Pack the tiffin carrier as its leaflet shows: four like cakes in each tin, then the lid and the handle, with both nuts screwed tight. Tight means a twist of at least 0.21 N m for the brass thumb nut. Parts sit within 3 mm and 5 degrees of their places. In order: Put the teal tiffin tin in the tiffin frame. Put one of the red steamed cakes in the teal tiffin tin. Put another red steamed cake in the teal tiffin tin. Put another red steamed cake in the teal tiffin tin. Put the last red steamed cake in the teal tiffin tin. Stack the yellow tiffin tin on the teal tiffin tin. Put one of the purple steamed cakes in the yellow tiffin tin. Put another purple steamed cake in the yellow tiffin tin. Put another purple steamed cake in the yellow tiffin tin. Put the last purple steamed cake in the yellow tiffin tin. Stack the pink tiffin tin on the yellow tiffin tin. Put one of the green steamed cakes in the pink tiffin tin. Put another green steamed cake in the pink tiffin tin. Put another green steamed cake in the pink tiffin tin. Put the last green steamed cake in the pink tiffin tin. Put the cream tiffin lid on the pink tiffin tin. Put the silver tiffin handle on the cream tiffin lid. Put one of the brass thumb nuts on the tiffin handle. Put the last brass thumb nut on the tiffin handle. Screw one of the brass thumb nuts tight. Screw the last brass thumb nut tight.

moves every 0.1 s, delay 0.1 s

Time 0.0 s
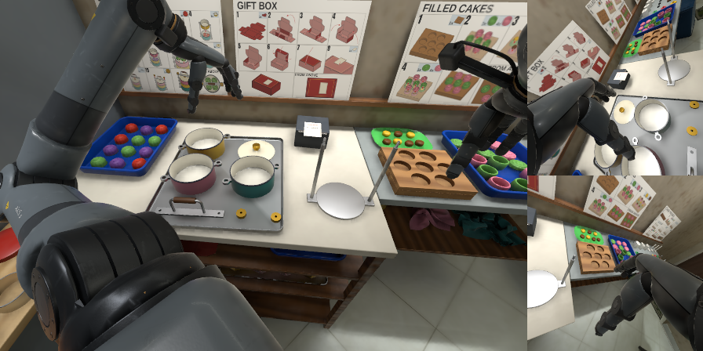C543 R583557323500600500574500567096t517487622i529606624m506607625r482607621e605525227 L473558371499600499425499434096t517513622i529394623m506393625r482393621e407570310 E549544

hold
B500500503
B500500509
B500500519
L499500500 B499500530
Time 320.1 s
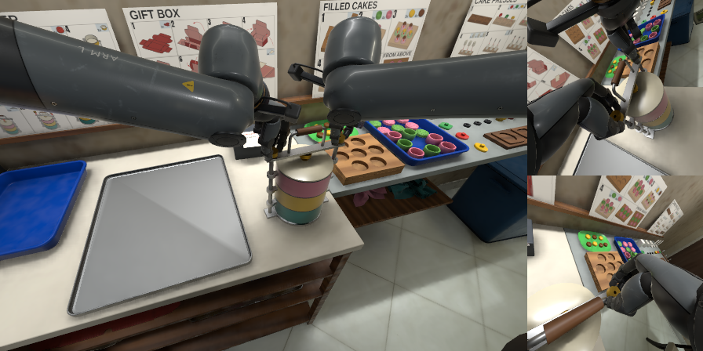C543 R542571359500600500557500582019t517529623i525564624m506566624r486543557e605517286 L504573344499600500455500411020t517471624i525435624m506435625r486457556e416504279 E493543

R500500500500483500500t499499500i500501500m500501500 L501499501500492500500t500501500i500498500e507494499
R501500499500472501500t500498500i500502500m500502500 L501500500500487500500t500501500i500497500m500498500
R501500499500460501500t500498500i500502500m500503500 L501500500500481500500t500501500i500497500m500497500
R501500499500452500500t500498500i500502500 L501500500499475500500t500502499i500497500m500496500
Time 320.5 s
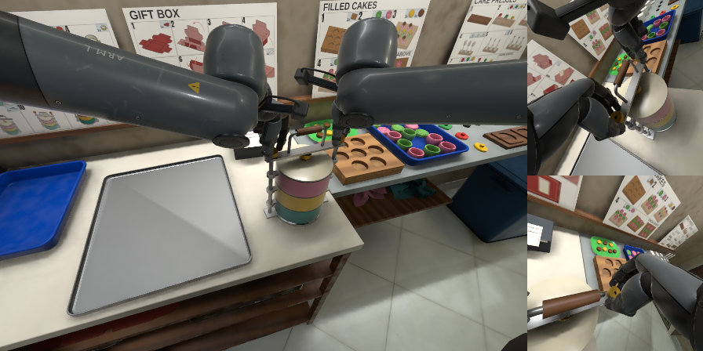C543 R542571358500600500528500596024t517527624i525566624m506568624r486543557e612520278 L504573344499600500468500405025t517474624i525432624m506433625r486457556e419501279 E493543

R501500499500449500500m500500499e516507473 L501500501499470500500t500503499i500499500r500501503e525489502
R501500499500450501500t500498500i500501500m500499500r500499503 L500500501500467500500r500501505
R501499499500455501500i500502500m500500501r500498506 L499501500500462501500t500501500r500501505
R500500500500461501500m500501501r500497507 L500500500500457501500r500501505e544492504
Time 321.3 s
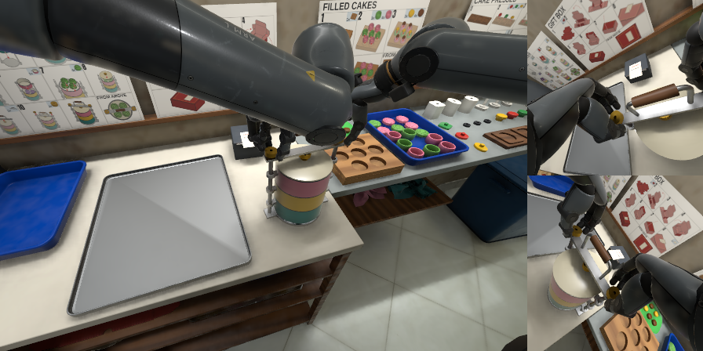C543 R542571358500600501422499562029t517524624i526569624m506570624r487541565e615522272 L504572345500600499570499429031t516477623i526430624m506430625r487459566e446497283 E493543

R499500499500485500500r500500501 L500500500499467500500
R499499500500491500500 L499500499499480500500
L499500499500490500500
R499500499500499500500
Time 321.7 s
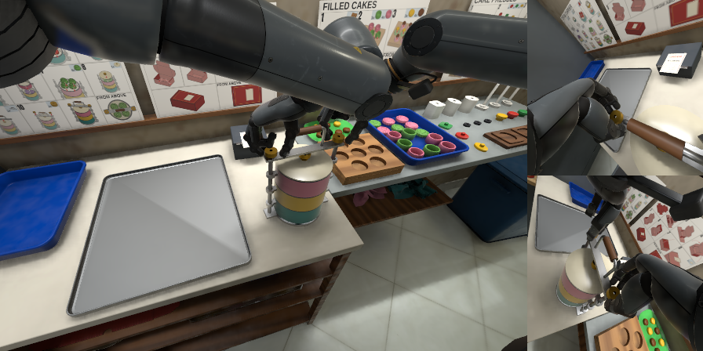C543 R542571358499600501409499541029t517524624i526570624m506570624r487540566e614522275 L504573345500600498596500472031t516477623i526430624m506430625r487460566e458501286 E493543

hold
hold
Rt500503500i500498500m500497500 Lt500497500i500501500m500504499
Rt500505500i500496500m500495500 Lt500495500i500504500m500506499
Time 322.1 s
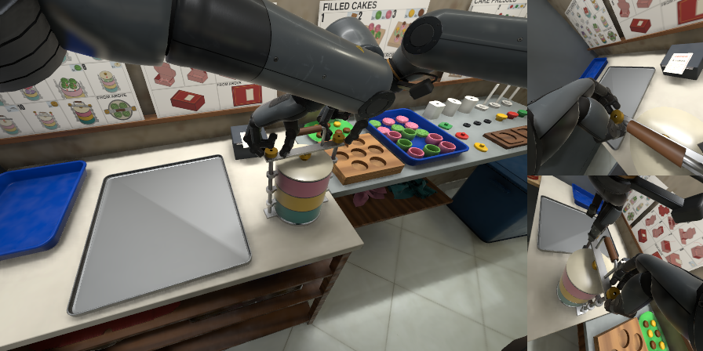C543 R542571358499600501408499540029t517524624i526570624m506570624r487541566e614522275 L504573345500600498597500475031t516477623i526430624m506430625r487460566e459501286 E493543

Rt500505500 Lm500505500
Rt500499500i500496500m500496500 Lt500496500i500504500m500499500
Rt500504499i500499500m500499500 Li500504500m500499500
Rt501512497i500497499m500496498r500500498 Lt501490498i500504499m500506498r500500499
Rt502519495i500494498m500493497r500500497 Lt502481493i499508497m500512496r500500497
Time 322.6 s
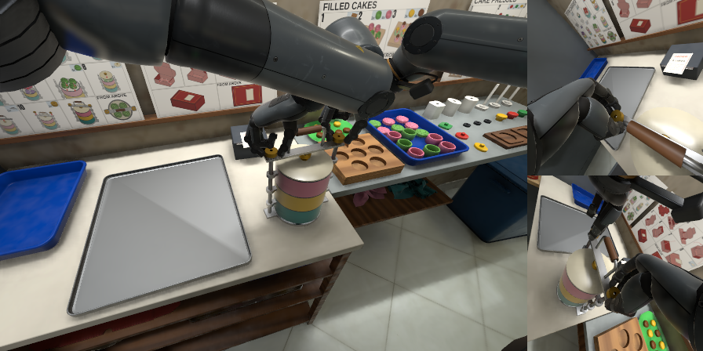C543 R542571358499600501408499540022t517526624i525565624m506565625r487541566e614522275 L504573345500600498597500475022t516472624i525434625m506432625r487460566e459501286 E493543

Rt502519494m500493497 Lt503477491i499511496m500513495
R500499500500502500500t502520493i500494498m500491496r500500497 L500500500500504500500t502485495i499507498m500509497r500500497
R499499501500511500500t502521493i499493498m500490496r500500497 L500499500500522500500t501486496r500500497e486490494
R499499501500520500500r500500497 L500499500500542500500
